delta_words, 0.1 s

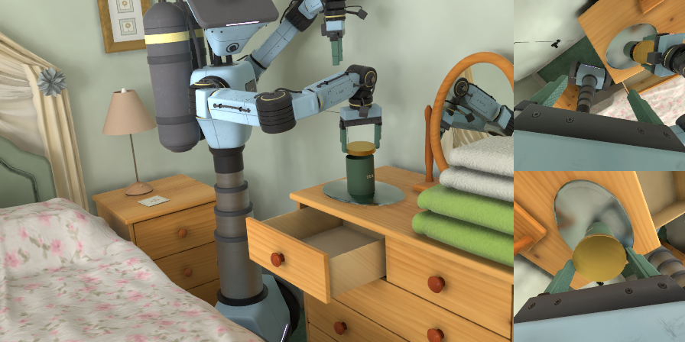R 272 424 1684, -2 99 12, -99 0 -16, 90. L 241 181 1869, 0 100 0, -22 0 -98, 110. Camera 720, -2 27 96, 100 9 0

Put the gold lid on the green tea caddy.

R left 1 down 12 away 4 close 30 L right 0
